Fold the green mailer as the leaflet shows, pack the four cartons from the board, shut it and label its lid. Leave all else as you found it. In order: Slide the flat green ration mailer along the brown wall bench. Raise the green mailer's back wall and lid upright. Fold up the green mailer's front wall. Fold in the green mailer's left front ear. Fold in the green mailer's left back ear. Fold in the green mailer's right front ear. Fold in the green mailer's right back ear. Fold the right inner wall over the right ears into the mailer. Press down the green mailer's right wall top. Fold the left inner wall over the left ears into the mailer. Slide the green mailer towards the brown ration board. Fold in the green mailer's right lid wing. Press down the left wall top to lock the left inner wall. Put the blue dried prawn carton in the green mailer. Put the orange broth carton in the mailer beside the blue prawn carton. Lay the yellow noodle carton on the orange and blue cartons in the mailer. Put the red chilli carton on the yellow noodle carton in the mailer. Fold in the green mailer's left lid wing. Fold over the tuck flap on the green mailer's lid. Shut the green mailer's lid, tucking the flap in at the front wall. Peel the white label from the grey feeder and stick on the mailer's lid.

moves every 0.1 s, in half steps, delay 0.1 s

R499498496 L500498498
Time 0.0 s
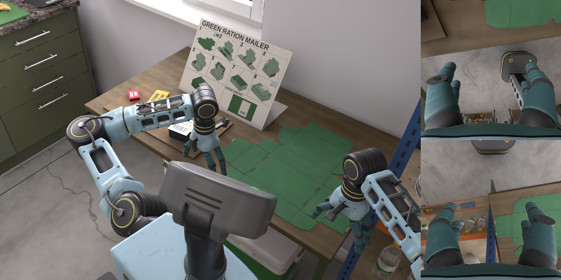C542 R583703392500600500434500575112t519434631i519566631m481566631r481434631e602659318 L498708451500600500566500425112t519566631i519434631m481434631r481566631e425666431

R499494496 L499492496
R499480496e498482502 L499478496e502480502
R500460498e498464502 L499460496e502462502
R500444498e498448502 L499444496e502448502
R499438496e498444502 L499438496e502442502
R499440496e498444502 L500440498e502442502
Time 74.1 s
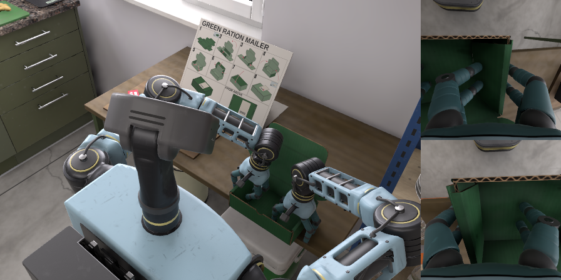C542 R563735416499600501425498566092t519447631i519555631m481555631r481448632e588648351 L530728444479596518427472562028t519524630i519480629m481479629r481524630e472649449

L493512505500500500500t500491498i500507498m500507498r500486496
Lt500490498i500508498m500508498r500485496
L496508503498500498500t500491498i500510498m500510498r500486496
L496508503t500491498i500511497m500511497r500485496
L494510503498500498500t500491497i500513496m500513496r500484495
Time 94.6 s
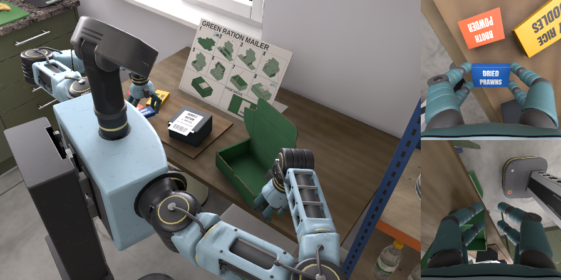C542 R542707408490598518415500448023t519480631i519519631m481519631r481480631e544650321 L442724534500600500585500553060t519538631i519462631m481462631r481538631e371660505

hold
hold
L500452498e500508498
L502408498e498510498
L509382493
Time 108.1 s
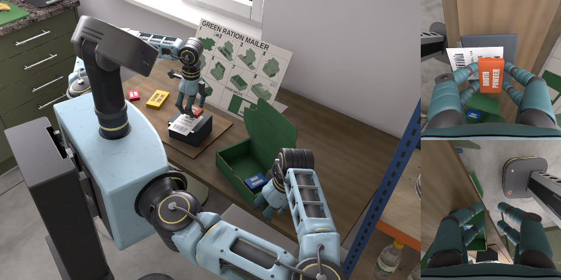C542 R542707408490598518415500448023t519480631i519519631m481519631r481480631e544650321 L492707512499600500563500578036t519526630i519474631m481474631r481526631e420648527

L611512408500560498500
L601516397500542498500
L594518388
L589518383499510496500
L584520379
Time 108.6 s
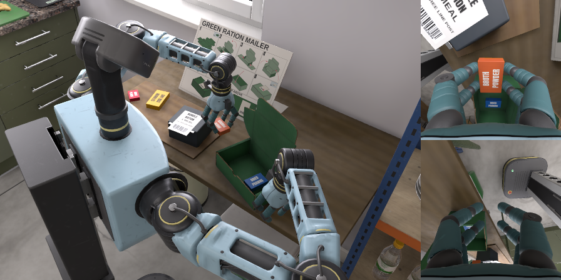C542 R542707408490598518415500448023t519480631i519519631m481519631r481480631e544650321 L514710493499600501585501552036t519526630i519474631m481474631r481526631e447647522

L581524382e612506438
L573540397
L560560418
L539584449
L518598475
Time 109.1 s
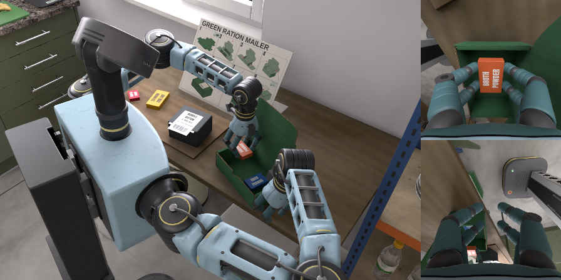C542 R543707407490598518415500448023t519480631i519519631m481519631r481480631e544650321 L530718472499600501586500551036t519526630i519474631m481474631r481526631e466651510

L505590491
L498570498t500495499i500510497m500510497r500490497
L498542500t500498500i500504499m500503499r500497499
Lt500501500i500499500m500499500r500501500
Lt500503500i500497500m500497500r500503500
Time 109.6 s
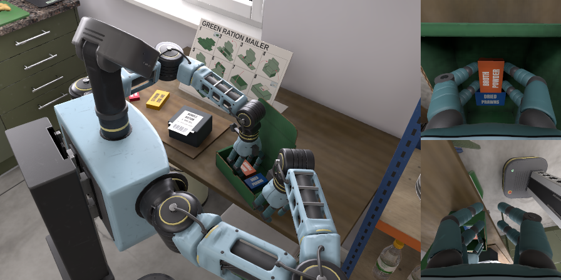C542 R542707408489598518415500448023t519480631i519519631m481519631r481480631e544650321 L531733470500600500586500551037t519527630i519473631m481473631r481527631e468658509

Lt500504500i500496500m500496500r500504500
hold
Li500497500
Lt500501500m500498500r500502500
Lt500501500
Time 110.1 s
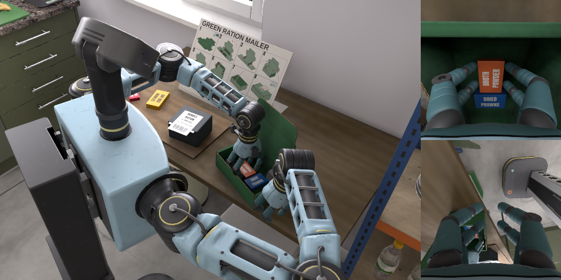C542 R542707407489598518415500448023t519480631i519519631m481519631r481480631e544650321 L531733470500600500586500551046t519531631i519469631m481469631r481531631e468658509

Li500499500
hold
hold
hold
hold
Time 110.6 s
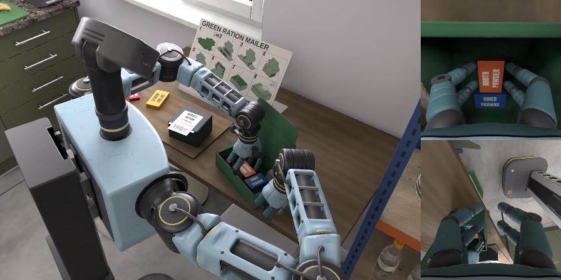C542 R542707407489598518415500448023t519480631i519519631m481519631r481480631e544650321 L531733470500600500586500551047t519532630i519468631m481468631r481532631e468658509

L494498503
hold
hold
hold
L498500500
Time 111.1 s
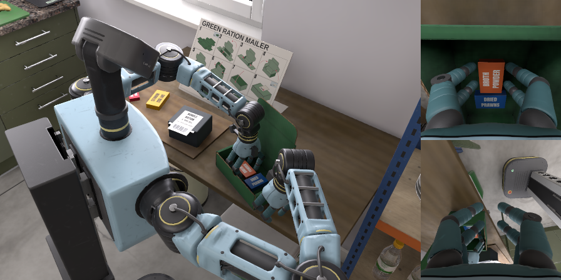C542 R542707407489598518415500448023t519480631i519519631m481519631r481480631e544650321 L531733471500600500586500551047t519532630i519468631m481468631r481532631e468658509

hold
hold
L496452499
L492408501t500507500i500494500m500494500r500506500
L478384512t500513500i500487500m500487500r500513500
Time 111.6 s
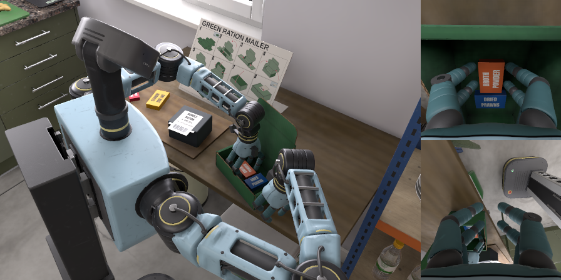C542 R543707408489598518415500448023t519480631i519519631m481519631r481480631e544650321 L531730471501600500586499551047t519532630i519468631m481468631r481532631e467655510

L460392529
L441424560500506502500
L427456588498510502500m500496500r500504500
L416480610498514502500e394486559
L413490617500516500500e385492555
